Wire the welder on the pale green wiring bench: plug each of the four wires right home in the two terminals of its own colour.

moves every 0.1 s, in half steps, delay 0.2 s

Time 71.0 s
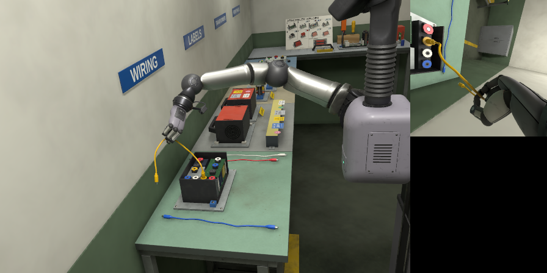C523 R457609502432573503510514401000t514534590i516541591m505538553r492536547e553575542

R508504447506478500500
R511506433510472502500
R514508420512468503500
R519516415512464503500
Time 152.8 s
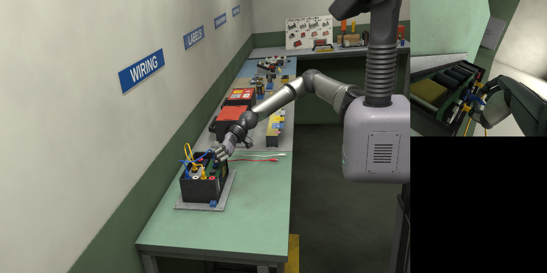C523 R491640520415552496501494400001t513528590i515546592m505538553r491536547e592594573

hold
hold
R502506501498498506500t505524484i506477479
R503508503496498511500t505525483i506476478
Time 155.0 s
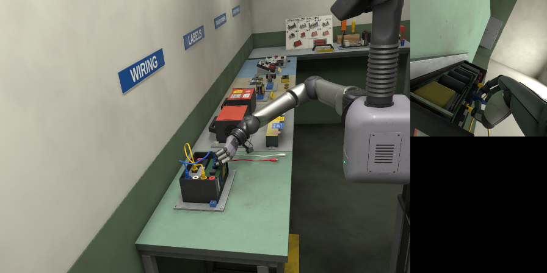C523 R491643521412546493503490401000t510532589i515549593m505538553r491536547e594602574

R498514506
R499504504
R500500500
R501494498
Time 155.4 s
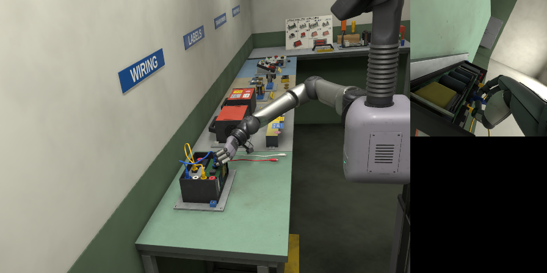C523 R491643521412547493502490401000t510532589i515549593m505538553r491536547e594602574

R501492498
R501492498
R500492500
hold
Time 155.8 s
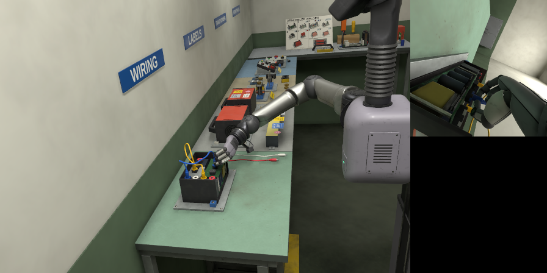C523 R491643521412547494502490401000t512531590i515549593m505538553r491536547e594600574

hold
hold
R501498498500500500500
hold
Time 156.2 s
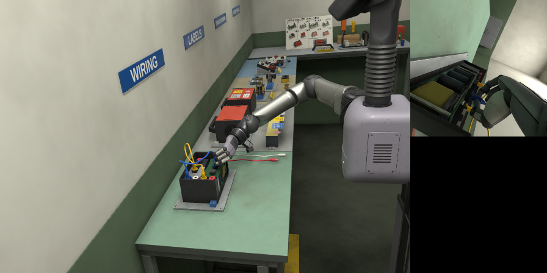C523 R491642521412547494502490401000t512531590i515548593m505538553r491536547e594600574

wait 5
Rt505523481i506474478
Rt504518488i505480486
R501496498t501506497i501493497
Rt500499500i500501500
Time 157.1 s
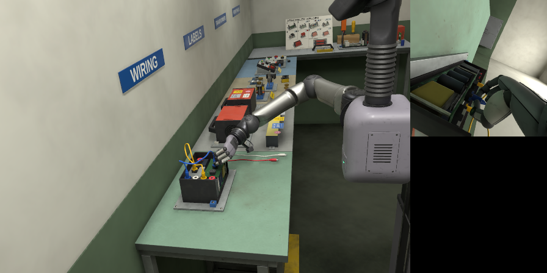C523 R491642521412547494502490401000t512531590i515548593m505538553r491536547e594600574

R500494500t500498500i500502500
Rt500497500i499503500
Rt500496499i499504499
R503498499t501491501i499508499m500499504r500499504
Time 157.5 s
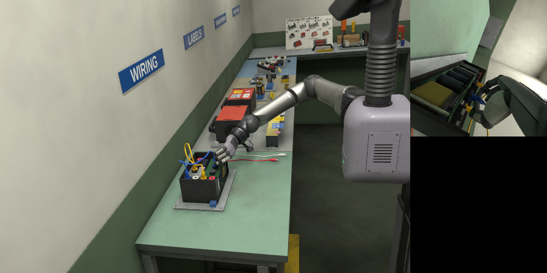C523 R491642521412547494502490401004t512528590i515551593m505538553r491536547e594600574

R512490498t501494500i499507498m500500505r500498505
R524478499t502496500i500504499m500500505r500498506
R539458498i500500499m500500505r500499505
R555438502501500498500t501500500i500499500m500499504
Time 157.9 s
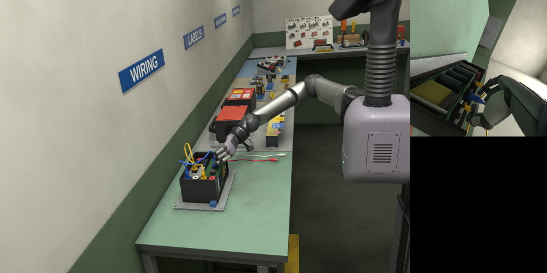C523 R493640521412547494502490401014t513522590i514558592m505538557r491534552e595599574

R573418518499498491500m500499504
R584406533498496482500
R590410555498494467500
R588424571498494452500
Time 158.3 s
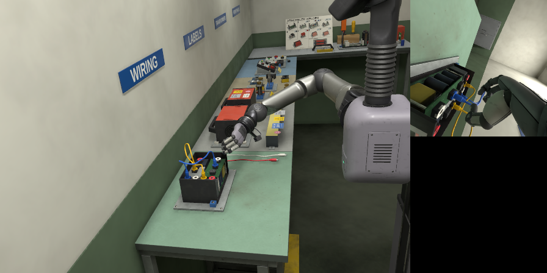C523 R503629524414550493502490401013t514521590i514558591m505537562r491534555e607595575

R578454574500496440500
R564484566502498434500
R552512555505500433500
R544532545506504431500
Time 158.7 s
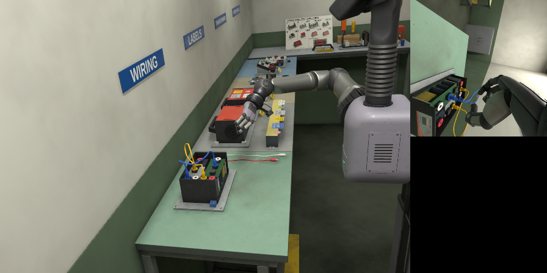C523 R517620535432573490502488401013t514521590i514558592m505537562r491534555e616596575

R543546538506506431500
R543554534506508431500
R545560533503508432500
R546564531501508432500
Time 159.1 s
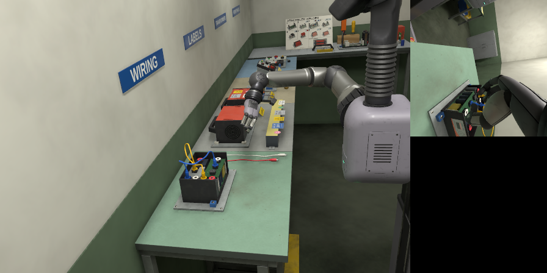C523 R525627542464593494495492400013t514521590i514557592m505537562r491534555e612593575

R548568530500508434500
R551570529499510433500
R553574529499512433500
R555576530496512434500
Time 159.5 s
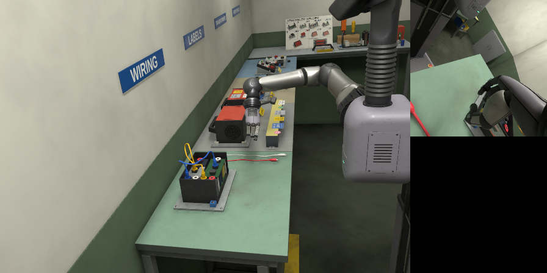C523 R534639548500600495488495401013t514521590i514557591m505537562r491534555e607591575

R553580529495512436500
R549580528495510442500
R541580522496510451500
R532574517496508462500e458522496
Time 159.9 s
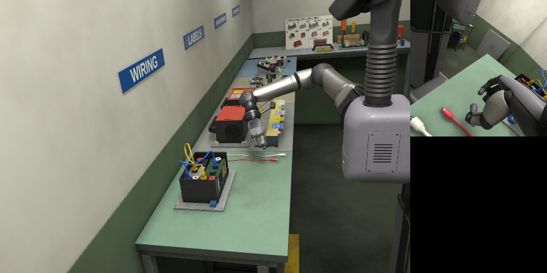C523 R544652553536593491480498402013t514521590i514557592m505537562r491534555e600591574

R522560509e471518497
R512544503499502487500e477516498
R506524500
hold
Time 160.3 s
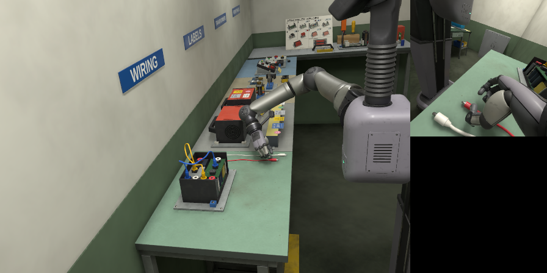C523 R548661555550586487476500403013t514521590i514557592m505537562r491534555e595593574

R501502498
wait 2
R500504500
R501510503
R501514503
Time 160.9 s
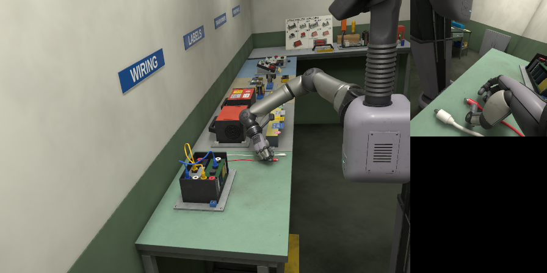C523 R549664555552585488476500403013t514521590i514557592m505537562r491534555e594594574

R502516501
R500514500
R501510498
R501506498
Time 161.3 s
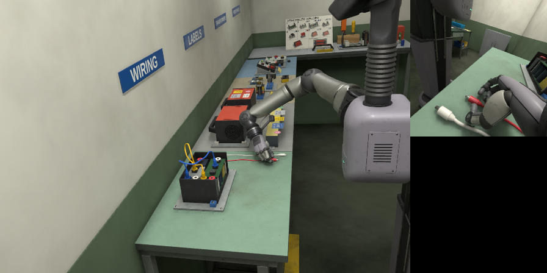C523 R549666556552585488476500403013t514521590i514557592m505537562r491534555e593594573

hold
hold
hold
hold
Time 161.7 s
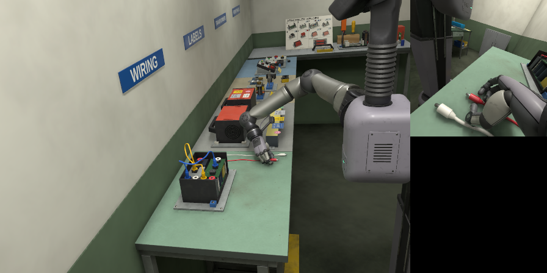C523 R549667556552585488476500403013t514521590i514557591m505537562r491534555e592595573

hold
Rt500504500i500496500
Rt500505500
Ri500495500
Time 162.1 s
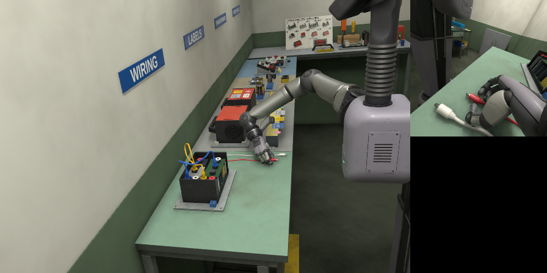C523 R549667556551585488476500403013t514521590i514557591m505537562r491534555e592595573

Ri501495500
Ri501495500
Rt500502500i501495500
Rt500502500i500495500
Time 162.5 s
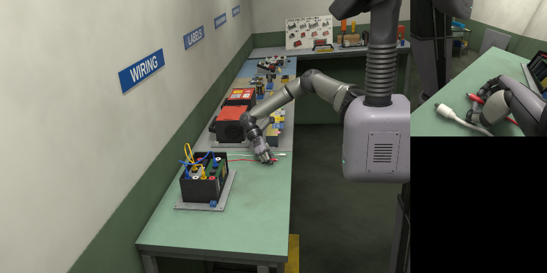C523 R549667556551585488476500403006t515526590i515552591m505537562r491534555e592595573

Rt500503500i500497500
Rt500504498i501495497m500500499
Rt501511494i502489493m500500497r500500498
Rt501514493i503486492
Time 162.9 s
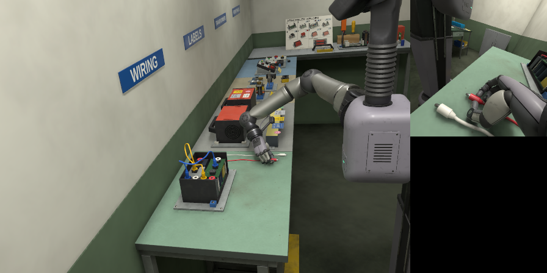C523 R549667556552585488476500403003t515527591i515548592m505537562r491534555e592595573

Rt501509496i501491495m500500497r500500497
Rt501507497i499493496m500500497
Rt501507497r500500498
Ri498493496m500500497r500500498
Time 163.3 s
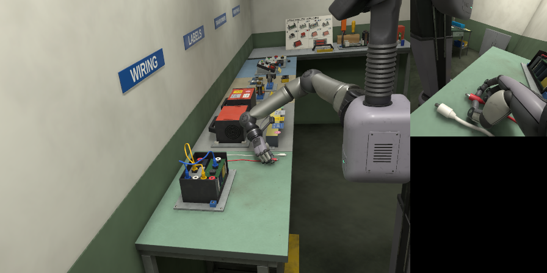C523 R549667556552585488476500403002t515528590i518547592m506537559r491534552e592595573

Rr500500498
Rm500500497r500500498
hold
Rm500500498r500501498
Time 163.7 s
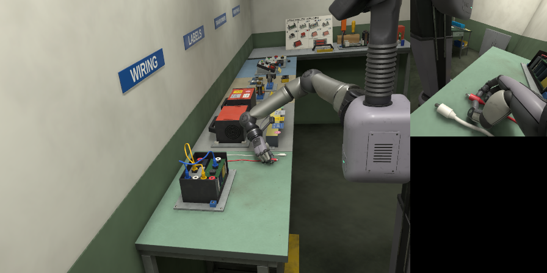C523 R549667556552585488476500403002t515528590i516547591m506537555r491534550e592595573

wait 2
Rt500507497m500501499r500501499
R501496498t500508496i502492495
R501486498t500511495i502489494r500501499
R501472496499498502500t501512494i502489493
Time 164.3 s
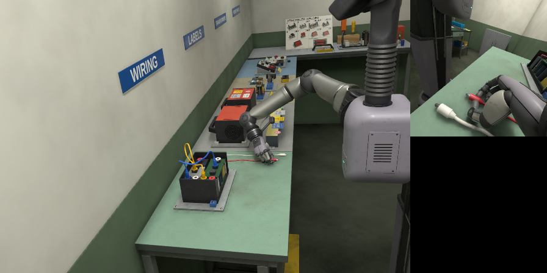C523 R549667556552585488476500403002t515528590i516547591m506538553r491535547e592595573

R501448492500498504500i501488493
R502424484502494507500
R503398471503490510500
R504378458502484516500
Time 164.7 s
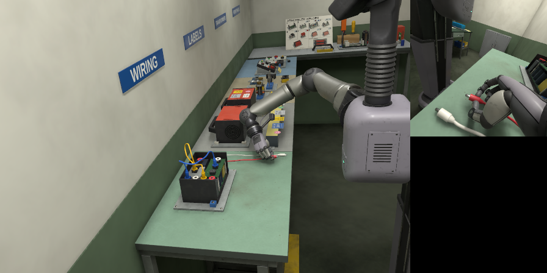C523 R549660555550586488477500403002t514528590i517546591m506538553r491536547e596593574

R505364444504480523500t503514493i502487492
R505356433504476527500t503516491i503485490
R509356424503470531500t503519489i503483488
R509358418502468533500t503521487i504481486
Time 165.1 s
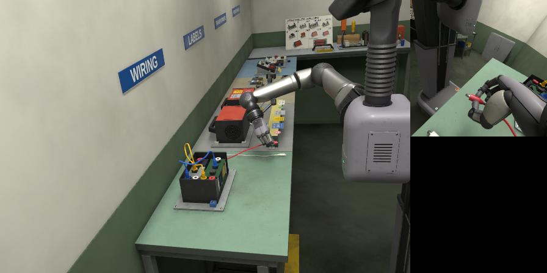C523 R549640547541591495487500401002t514528590i516546592m506538553r491536547e604589574

R509360411499466536500t504523485i505479483
R507364406498464538500t504525482i505478480
R505370401495462541500
R501376395492460542500e482452486
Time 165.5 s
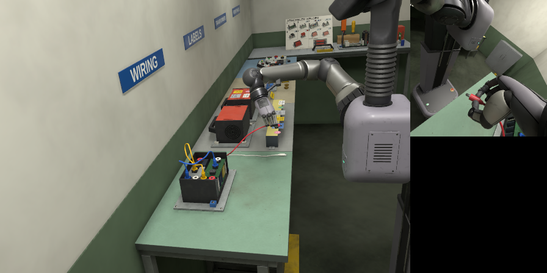C523 R550620536525597501504500400001t514528590i516546592m506538553r491536547e607586574

R495388386489460545500
R488404379486458546500
R476430370483456549500
R466456364479456548500
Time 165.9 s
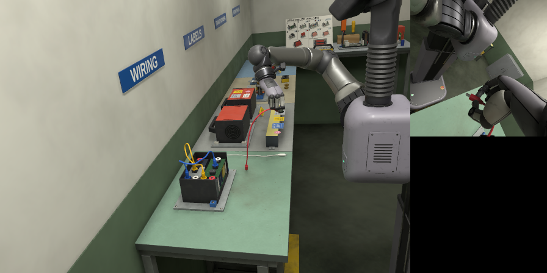C523 R548598516497600499529500404001t514529590i516547592m506538553r491536547e602575571

R453492363477458547500
R441524365476462544500
R431554376475468542500
R419572390473472541500
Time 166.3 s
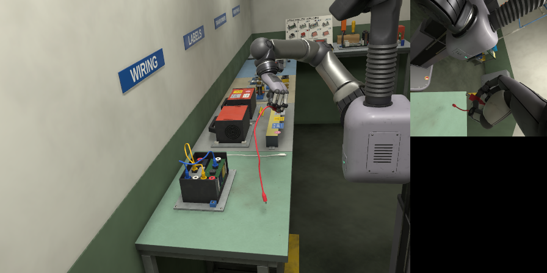C523 R541594494473595484551500414001t514529590i516547592m506538553r491536547e593567566

R405586415470482544500
R393594445467494545500
R384594484466510547500
R379592519469522546500
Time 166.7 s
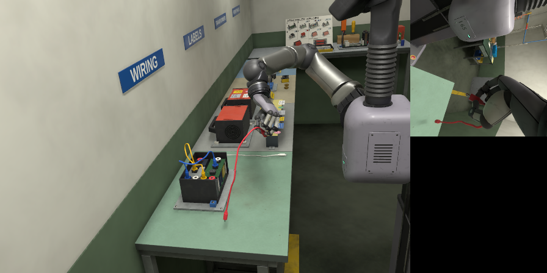C523 R526606478455582465562500421001t514529590i516547592m506538553r491536547e581570563

R378584553472532545500
R383580574475540542500
R392578584480542539500
R403576582483540536500
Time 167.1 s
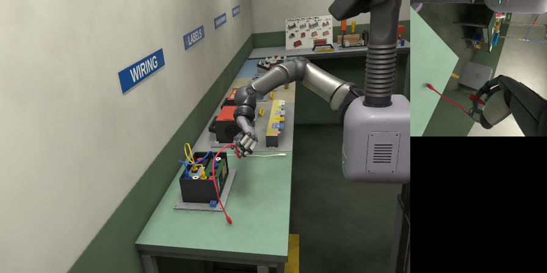C523 R506619483432562460550500414001t514529590i516547592m506538553r491536547e578583566

R419572569490534531500
R438566553493528523500
R460554536496520516500
R477542519t503521486i504480483
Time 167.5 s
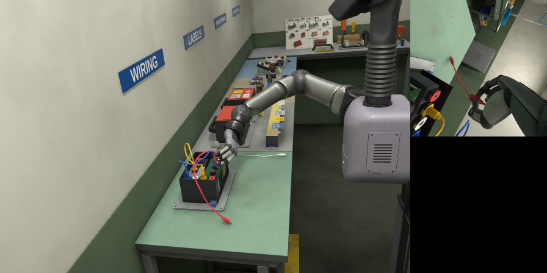C523 R491630495416545471532500405001t514529590i516547592m506538553r491536547e580595569

R491524507t502517489i503483487m500501498r500501499
Rt502512493i503487491
Ri502488492m500500499
Rt502512494
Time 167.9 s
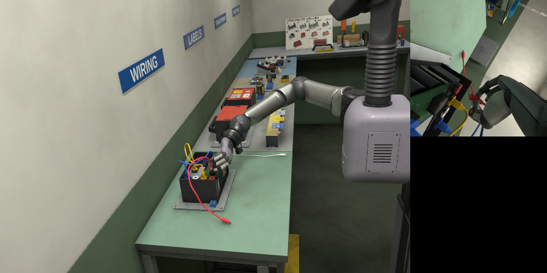C523 R488635498413542475528500404002t513529590i516546592m506539551r491537546e580599569

R501500498
hold
hold
hold
